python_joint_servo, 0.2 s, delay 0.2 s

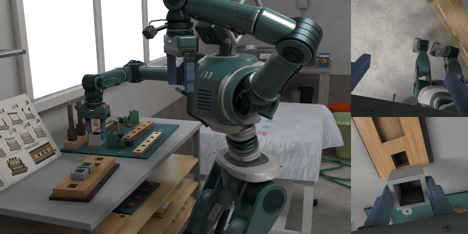R joints 84 61 -84 109 -93 92 -8, 433 -286 129, -1 -1 -100, 82 -57 0, 45. L joints -5 124 44 110 -44 107 -137, 299 297 419, 0 0 -100, 0 -100 0, 110. Torso joints 410. Base. Camera 661 1271 613, -32 -91 -26, -94 34 -2
right.servo_j([1.472, 1.065, -1.474, 1.894, -1.615, 1.608, -0.142])
right.gripper.move(0.045)
left.servo_j([-0.094, 2.162, 0.769, 1.920, -0.759, 1.863, -2.398])
left.gripper.move(0.110)
torso.move(0.410)
base.move(0.000, 0.000, 0.000)

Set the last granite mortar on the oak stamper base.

right.servo_j([1.437, 0.824, -1.490, 1.782, -1.668, 1.582, -0.079])
right.gripper.move(0.035)
left.servo_j([-0.093, 2.162, 0.770, 1.921, -0.758, 1.862, -2.397])
